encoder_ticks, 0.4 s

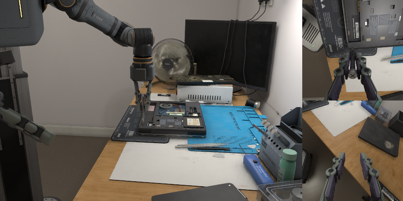R joints 32 1 84 47 -98 -82, 598 -59 203, 17 71 -68, 97 0 25, 36. L joints -11 61 121 59 -94 160, 372 355 117, 0 0 -100, 73 68 0, 13. Torso joints 712. Camera 1118 -200 427, -75 59 -30, 62 78 0
2412,2058,2999,2580,934,1113,36,1919,2743,3424,2721,975,3867,13,712

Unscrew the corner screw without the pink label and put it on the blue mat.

2411,2058,3001,2581,933,1113,36,1913,2776,3431,2750,995,3646,0,712
